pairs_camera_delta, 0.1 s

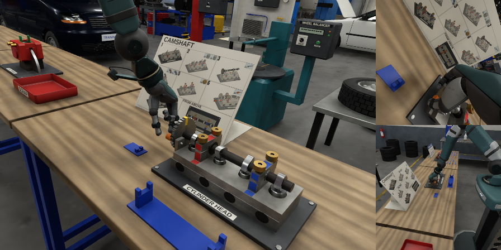R -62 11 717, 2 99 12, 62 -11 78, 17, tips 15 24 124, 15 70 125, 6 43 73. Base. Camera 1279, 7 -89 -45

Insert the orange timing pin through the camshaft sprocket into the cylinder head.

position x=-16 y=-23 z=+15 rotation rx=+2.0 ry=-0.6 rz=-5.2 grip=+14 thumb thumb_x=-1 thumb_y=-10 thumb_z=+0 index index_x=-1 index_y=+9 index_z=+0 middle middle_x=+0 middle_y=+1 middle_z=+1 | base forward=+0 left=+0 turn_left=+0.0
